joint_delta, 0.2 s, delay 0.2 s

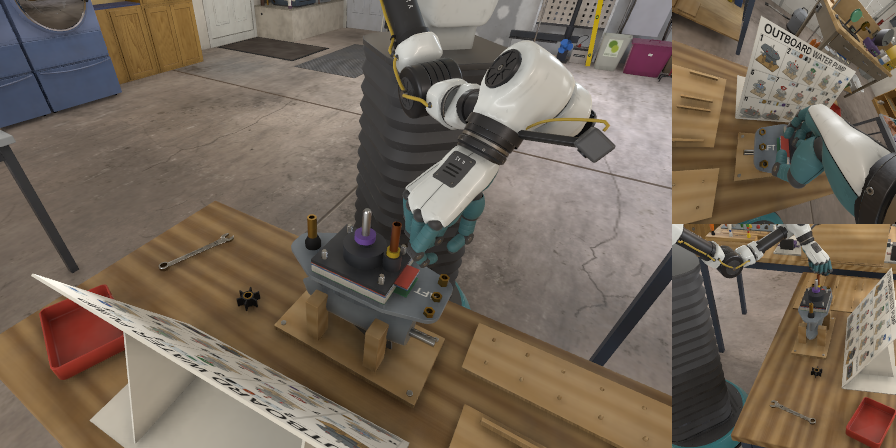R joints 38 -8 69 -39 -96 68, 573 -252 236, 0 6 -100, 31 -95 -6, 10, tips 17 29 106, 18 65 108, 6 44 75, -10 40 66, -22 39 59. Torso joints 450. Base. Camera 891 -466 562, -77 18 -61, 22 98 1

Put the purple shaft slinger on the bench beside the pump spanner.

R417604784645441219499t500500500i499500499m500500500r500500500l500500500 B500500500
